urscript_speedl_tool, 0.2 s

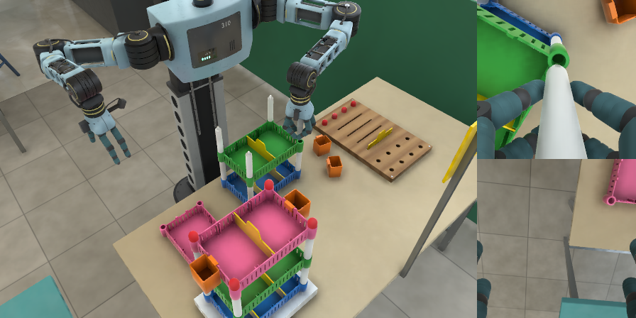R -422 820 822, 0 100 0, 71 0 -70, 112, tips 19 -66 131, 19 66 131, -19 66 131, -19 -66 131. L 151 913 946, 2 100 -3, 94 -3 -35, 14, tips 18 16 131, 19 -15 130, -19 -6 127, -19 6 127. Base. Camera 1144, -4 74 68, 100 5 0

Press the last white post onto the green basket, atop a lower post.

speedl(in_tool([0.000, 0.000, 0.000, 0.00, 0.00, 0.00]), a=5) # right
rq_move(0) # right
set_thumb([0.000, 0.000, 0.000]) # right
set_index([0.000, 0.000, 0.000]) # right
set_middle([0.000, 0.000, 0.000]) # right
set_ring([0.000, 0.000, 0.000]) # right
speedl(in_tool([0.004, 0.002, -0.001, 0.00, 0.00, 0.00]), a=5) # left
rq_move(255) # left
set_thumb([0.000, 0.000, 0.000]) # left
set_index([0.000, 0.000, 0.000]) # left
set_middle([0.000, 0.000, 0.000]) # left
set_ring([0.000, 0.000, 0.000]) # left
set_base([0.000, 0.000, 0.00])
